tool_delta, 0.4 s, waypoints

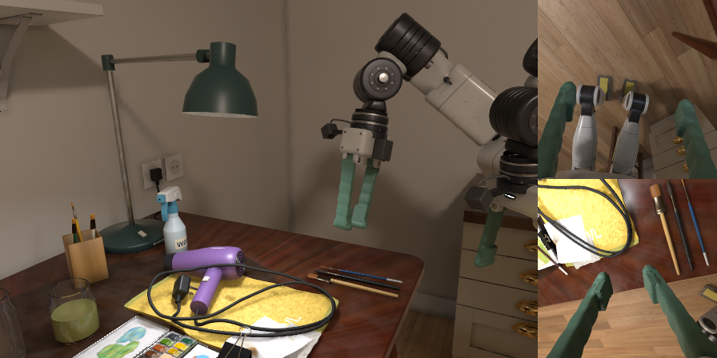R 138 274 683, -20 96 -18, 64 27 72, 40. L 364 325 544, 9 100 2, -25 0 97, 124. Camera 441, -1 27 96, 100 4 0

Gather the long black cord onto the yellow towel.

R499500497500500499500 L501500501
